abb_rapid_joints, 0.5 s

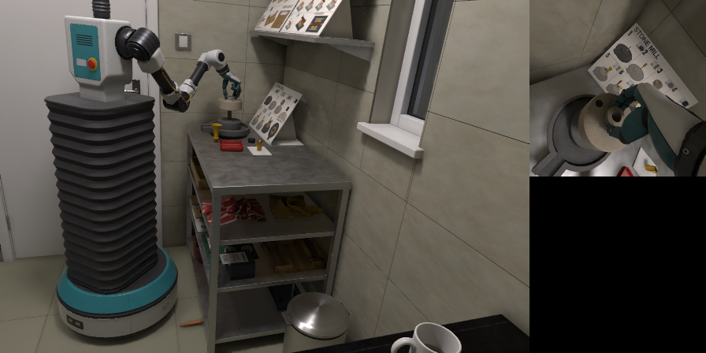R joints 39 -3 92 -19 -96 21, 582 -264 1047, 0 0 -100, 88 -47 0, 34, tips 15 21 124, 25 70 125, 5 71 126, -10 42 56, -22 42 51. Torso joints 406. Base. Camera -1176 -1222 1390, 86 35 -36, 41 -91 8
MoveAbsJ [38.7,-2.5,92.4,-19.2,-96.2,21.2], vmax, fine, tool0;
g_MoveTo 34.1;
Set_thumb [14.8,21.0,124.4];
Set_index [24.9,69.7,125.4];
Set_middle [4.7,70.5,125.7];
Set_ring [-10.4,42.1,56.3];
Set_little [-22.0,41.9,51.3];
Set_torso [406.1];
Set_base [0.0,0.0,0.0];

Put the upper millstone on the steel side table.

MoveAbsJ [41.6,5.2,97.8,-11.8,-104.4,19.5], vmax, fine, tool0;
g_MoveTo 19.4;
Set_thumb [20.2,65.3,105.3];
Set_index [21.0,44.5,116.4];
Set_middle [4.9,47.8,116.0];
Set_ring [-10.6,42.3,56.1];
Set_little [-21.3,41.0,52.0];
Set_base [0.0,0.3,0.0];
